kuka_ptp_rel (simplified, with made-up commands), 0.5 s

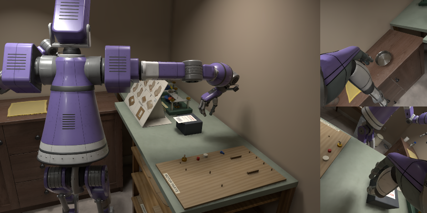R joints 71 94 -83 43 130 -106 -148, 157 -642 155, 0 1 -100, -9 100 1, 19, tips 15 30 124, 24 64 126, 6 64 125, -10 40 66. L joints 68 42 -40 116 44 -99 47, 496 175 245, 0 0 -100, -100 0 0, 96, tips 15 12 123, 21 -106 124, 4 -106 125, -13 -107 122. Torso joints 514. Base. Camera -1068 -231 725, 91 -12 -39, -11 -99 4

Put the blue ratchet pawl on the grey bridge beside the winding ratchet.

R: PTP_REL {A1 0.08, A2 -0.16, A3 0.15, A4 -0.05, A5 -0.19, A6 -0.06, A7 0.21}
R: GRIP(19.3)
L: PTP_REL {A1 0.02, A2 -0.07, A3 -0.05, A4 -0.36, A5 -0.02, A6 0.19, A7 -0.19}
SET_base({forward -123.0, left -31.7, turn_left 0.11})
